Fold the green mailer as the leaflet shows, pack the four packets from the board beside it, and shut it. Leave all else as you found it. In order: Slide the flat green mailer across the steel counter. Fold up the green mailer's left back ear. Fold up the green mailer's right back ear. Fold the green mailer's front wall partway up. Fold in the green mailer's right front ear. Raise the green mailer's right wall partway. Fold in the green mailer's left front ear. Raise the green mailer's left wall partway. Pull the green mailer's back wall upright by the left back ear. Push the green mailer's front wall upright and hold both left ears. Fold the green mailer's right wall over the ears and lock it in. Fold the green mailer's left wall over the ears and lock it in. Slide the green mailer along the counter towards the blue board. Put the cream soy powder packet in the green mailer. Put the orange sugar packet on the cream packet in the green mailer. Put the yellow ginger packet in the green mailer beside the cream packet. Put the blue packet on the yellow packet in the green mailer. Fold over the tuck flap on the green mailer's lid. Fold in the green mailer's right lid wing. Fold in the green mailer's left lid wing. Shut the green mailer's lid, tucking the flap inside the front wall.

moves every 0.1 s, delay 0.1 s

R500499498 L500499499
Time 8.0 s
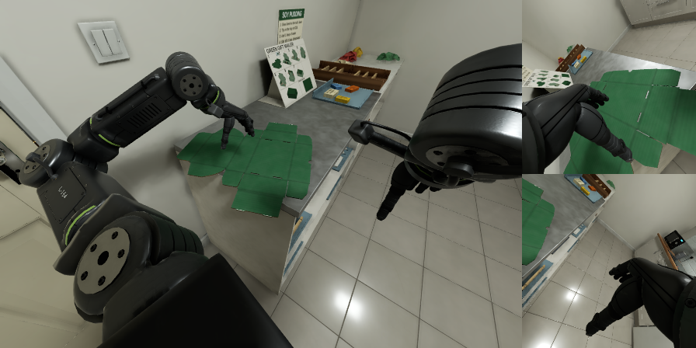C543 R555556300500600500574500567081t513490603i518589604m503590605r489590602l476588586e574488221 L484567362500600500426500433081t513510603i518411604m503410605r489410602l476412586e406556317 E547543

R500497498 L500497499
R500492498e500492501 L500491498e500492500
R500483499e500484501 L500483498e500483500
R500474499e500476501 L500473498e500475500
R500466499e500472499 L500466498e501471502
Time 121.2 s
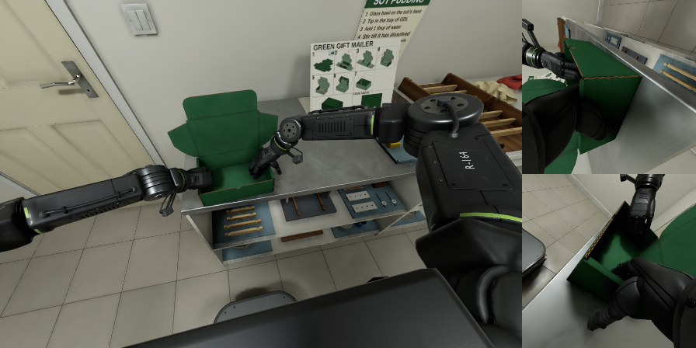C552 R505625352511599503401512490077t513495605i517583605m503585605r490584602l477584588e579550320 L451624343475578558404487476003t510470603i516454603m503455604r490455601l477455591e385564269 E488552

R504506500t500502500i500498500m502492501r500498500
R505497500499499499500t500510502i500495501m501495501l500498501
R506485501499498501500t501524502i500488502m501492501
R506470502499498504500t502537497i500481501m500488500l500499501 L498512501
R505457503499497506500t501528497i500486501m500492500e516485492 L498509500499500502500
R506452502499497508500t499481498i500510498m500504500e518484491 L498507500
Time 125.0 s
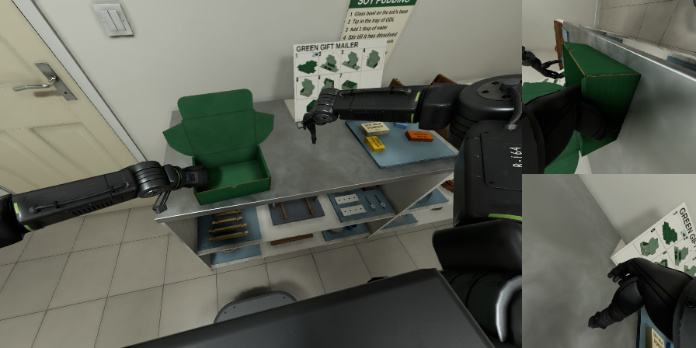C552 R546610387519598502482501598072t512497605i517582605m503582605r490582602l477581589e591539312 L448623343475578558403484480003t512470603i517454603m504455604r490456601l477455591e384561267 E488552

B507434498
B507432498
B507431498
B507432498
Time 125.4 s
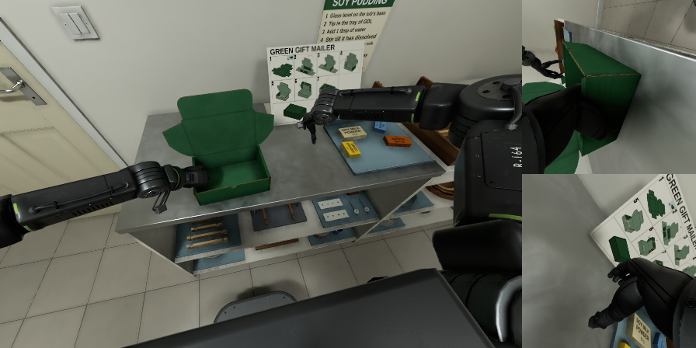C552 R546610387518598502482501598072t512497605i517582605m503582605r490582602l477581589e587539311 L447623343475578558403484480003t512470603i517454603m504455604r490456601l477455591e380561266 E488552

Lm500511495r501504498 B507433498
R499499499 B507437499
B506442499
B505449499
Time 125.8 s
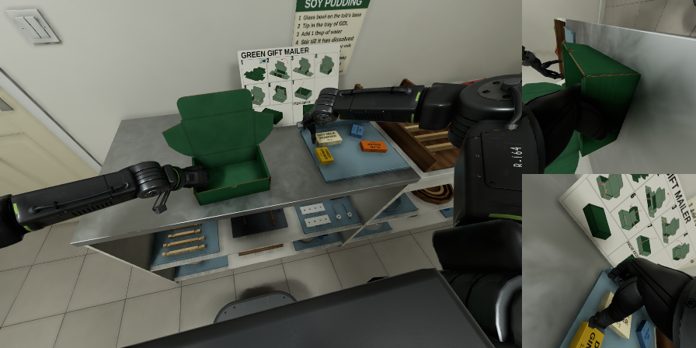C552 R545610387518598502482501598072t512497605i517582605m503582605r490582602l477581589e587539311 L447623343475578558403484480003t512470603i517454603m501455605r490457601l477455591e380561266 E488552

B504456499
B504464499
B503473499
B502483500
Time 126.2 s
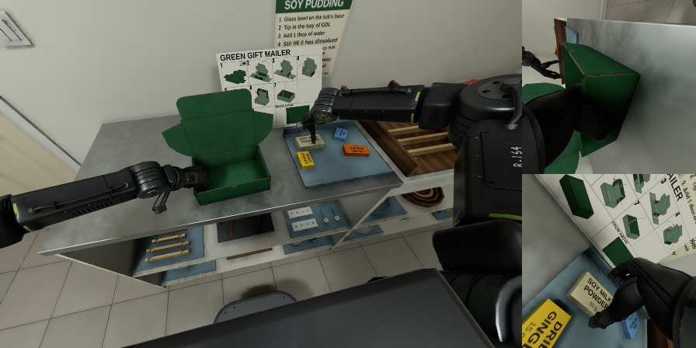C552 R545610387518598502482501598072t512497605i517582605m503582605r490582602l477581589e590539312 L447623343475578558403484480003t512470603i517454603m501455605r490457601l477455591e383561267 E488552

B501492500
hold
Lt503465480
hold
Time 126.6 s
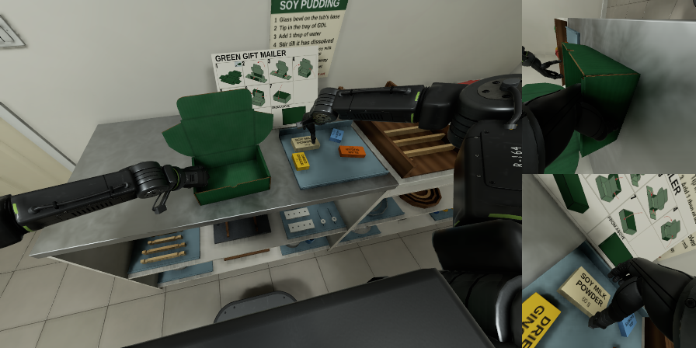C552 R545610387518598502482501598072t512497605i517582605m503582605r490582602l477581589e590539312 L448623343475578558403484480003t512470603i517454603m501455605r490457601l477455591e384561267 E488552

hold
L500500499
hold
R499499499
L500500499
